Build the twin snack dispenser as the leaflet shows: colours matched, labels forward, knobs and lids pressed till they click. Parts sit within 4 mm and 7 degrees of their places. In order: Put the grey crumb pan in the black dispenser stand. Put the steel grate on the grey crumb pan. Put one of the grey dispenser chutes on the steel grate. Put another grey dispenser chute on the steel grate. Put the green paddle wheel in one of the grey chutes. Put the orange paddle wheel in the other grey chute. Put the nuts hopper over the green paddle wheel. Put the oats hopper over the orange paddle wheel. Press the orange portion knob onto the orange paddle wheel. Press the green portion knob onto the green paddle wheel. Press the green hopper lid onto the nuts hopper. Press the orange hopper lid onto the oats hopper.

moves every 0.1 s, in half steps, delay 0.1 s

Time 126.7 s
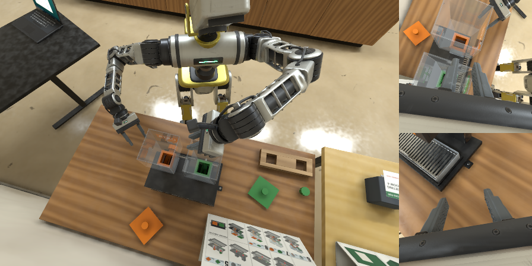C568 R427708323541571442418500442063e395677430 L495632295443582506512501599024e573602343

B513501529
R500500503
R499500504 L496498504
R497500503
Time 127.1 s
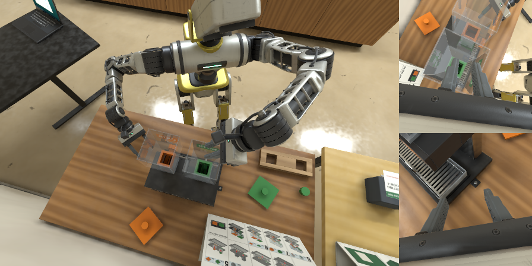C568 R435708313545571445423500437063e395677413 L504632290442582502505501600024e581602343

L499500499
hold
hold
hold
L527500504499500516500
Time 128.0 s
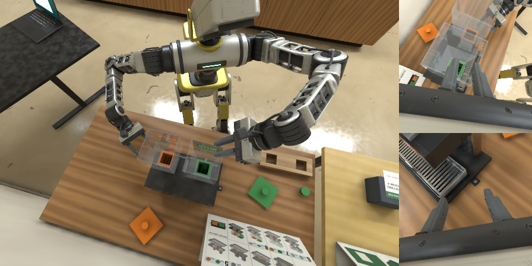C568 R434708314545571445423500437063e395677414 L514632291427569499503504600024e597609347

L595528493494472554512
L593534486494466551500
L592540479493462547508
L590544474493458544500
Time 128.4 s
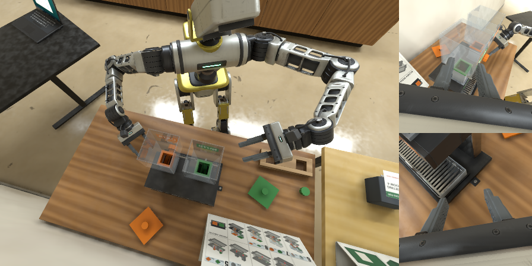C568 R434708314545571445423500437063e395677414 L534638289409536481482506598038e622628360

L590550474493454541509
L590556474496452535500
L590562474499450530508
L586568476501446524500
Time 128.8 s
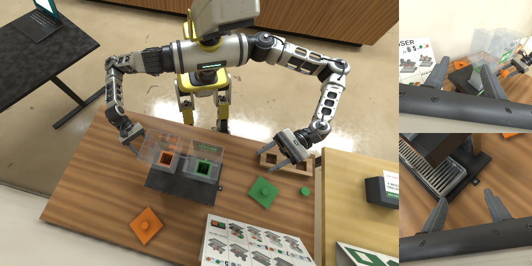C568 R434708314545571445423500437063e395677414 L553648284414507450449501586055e633646376

L585574477507446518505
L583582481514446511500
L582588483518444504500
L582590486525444500500
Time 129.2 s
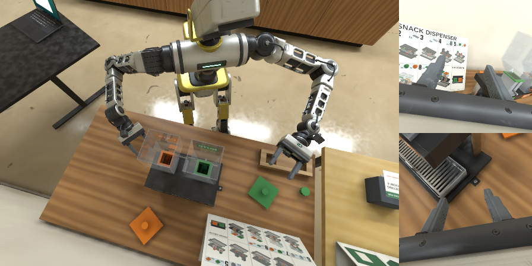C568 R434708314545571445423500437063e395677414 L572664279440500420421488560068e634659389

L581588487531444497500
L576584489534446494500
L575580490537448494500
L574574491540450494500
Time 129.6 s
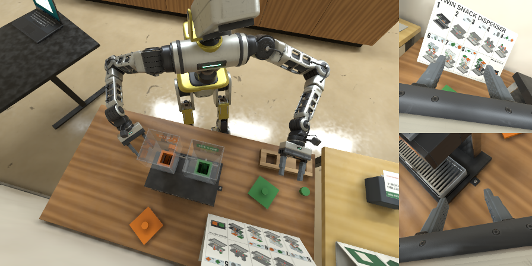C568 R434708314545571445423500437063e395677414 L589682276476519405404482520068e633666393

L574572494541452496500
L572570496545454497500
L572570498551458500500
L569570501554466503500
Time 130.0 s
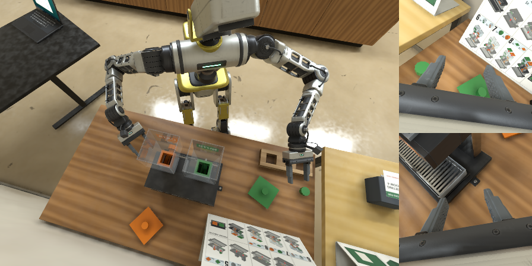C568 R434708314544571445423500437063e395677414 L604698275510548413403485480068e631667387

L566570504555472504500
L559564506552482504500
L545554506545490503500
L527530504527496501500
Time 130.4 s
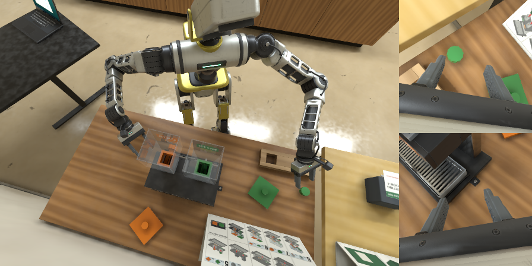C568 R434708314544571445423500437063e395677414 L617711275524575438409494458068e627668376

hold
hold
hold
L506520489
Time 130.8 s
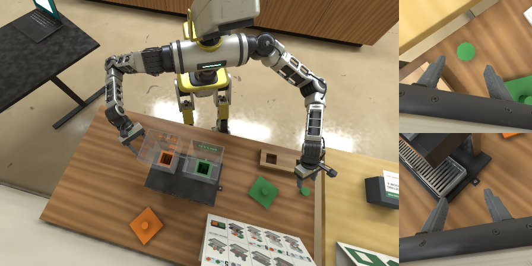C568 R434708314544571445423500437063e395677414 L622716276524584452411500455068e626667373

L511538477
L513548473
L513546473
L511542475
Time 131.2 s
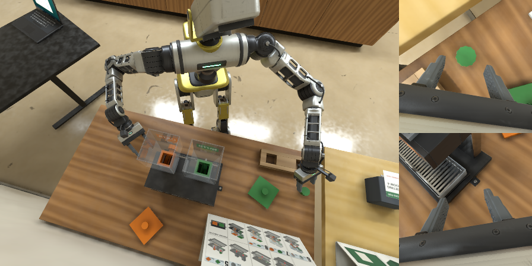C568 R434708313544571445423500437063e395677414 L624723272525584452411500455068e623670370

L508536477
L508528483
L507522487
hold
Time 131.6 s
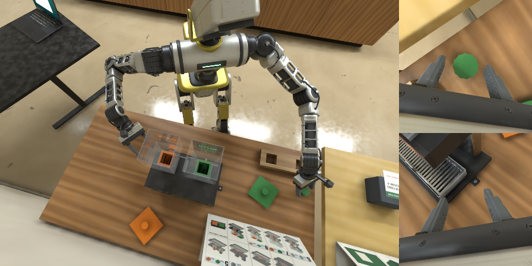C568 R434708313544571445423500437063e395677414 L626731267525584452411500455068e618673365

hold
hold
L500500500
L500500500500500500461
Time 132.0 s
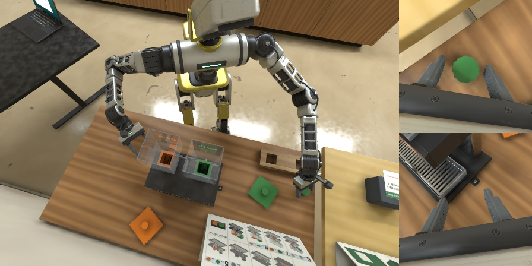C568 R434708314544571445423500437063e395677414 L626732267525584451411500455068e617673364

hold
L500500500
hold
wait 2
L496480501499500499500
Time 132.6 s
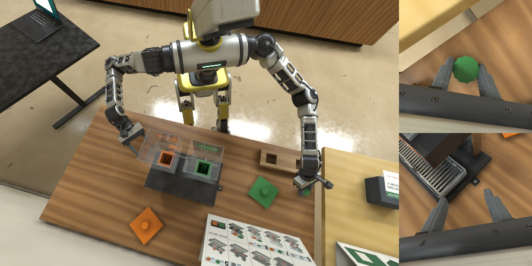C568 R434708314544571445423500437063e395677414 L626732267525584451411500455040e617673364

L489460506494504494500
L465452516489514483500
L436460527483522472500
L417464530477528466500
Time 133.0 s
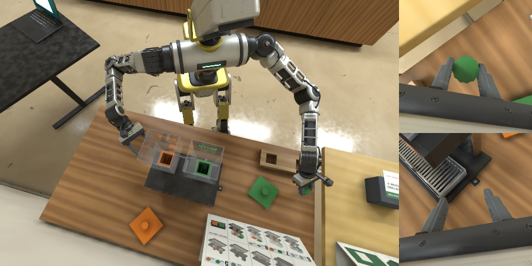C568 R434708313545571445423500437063e395677414 L623726268527580447409504459040e621672368

L408466533472532466500
L404466531469534469500
L401466531467534470500e506514528
L400464530465534473500e501516524
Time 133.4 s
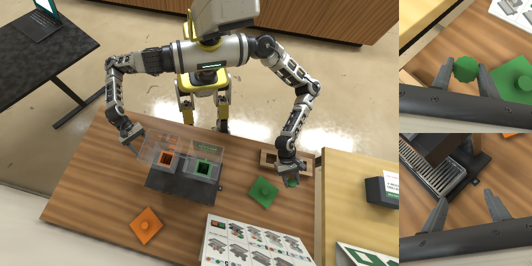C568 R434708314545571445423500437063e395677414 L604718275530560426405520478040e624675377

L398464531463534475500e496522521
L397462533463534475500e492526520
L393460534462536476500e489526517
L393460537462536479500e489526514
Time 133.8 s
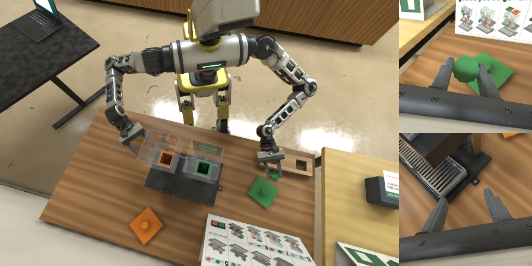C568 R434708314545571445423500437063e395677414 L582710282518534408407535494040e624679382

L393462543463536480500e486526511
L393462545462536482500e486524509
L393462548463536483500e486522506
L391464553465536485500e483522503
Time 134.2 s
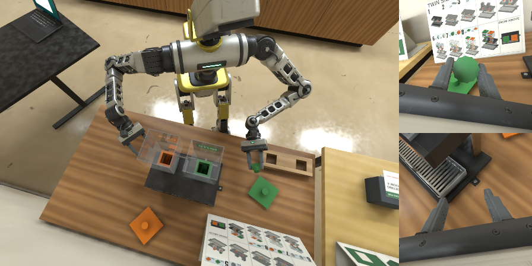C568 R434708314545571445423500437063e395677414 L559702291496506400413549507040e621684384

L393464554463536486500e483520497
L391466550465538487500e479518487
L388468544465538487500e473518476
L384468531465538490500e465518462
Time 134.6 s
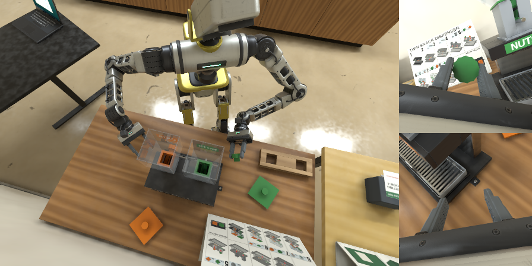C568 R434708314544571445423500437063e395677414 L536695302469482407422561515040e617689383

L385470519466536492500e455516449
L400476502472530494500
L421484489479522496500
L455490489489512497500
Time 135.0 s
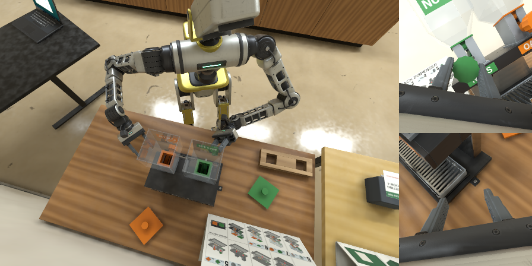C568 R434708313544571445423500437063e395677414 L512688307446464424430569518040e608692374

L484496496496504499500
hold
hold
hold
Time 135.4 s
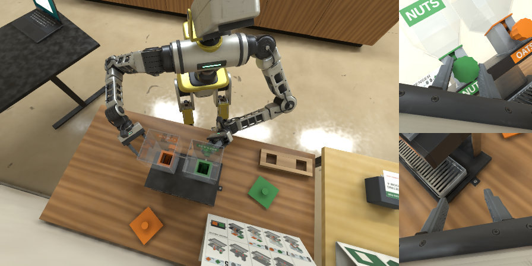C568 R434708314544571445423500437063e395677414 L506687305441461429432571518040e604693370

hold
hold
L501500499
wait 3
L500500503500502500500
L499500501
L496500490
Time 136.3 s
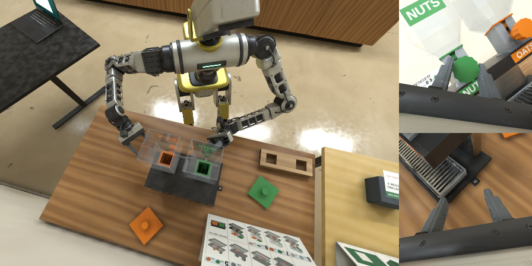C568 R434708314544571445423500437063e395677414 L507687305441461429432571518040e605693370

L493500476
L491498469
L491498469501500499500
L494500475
